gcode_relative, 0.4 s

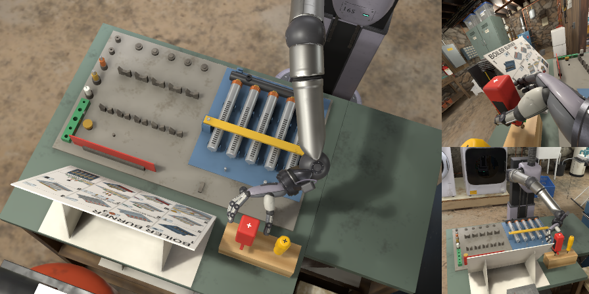R 755 -90 181, 94 -1 -35, -1 -100 0, 72, tips 12 -3 105, 18 81 106, 4 82 105, -11 82 102. Base. Camera 1069 -79 1344, -37 -11 -92, -33 94 3

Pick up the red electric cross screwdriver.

G91 G1 X3.8 Y-0.5 Z-1.5 A0.0 B0.0 C0.0 S71.7
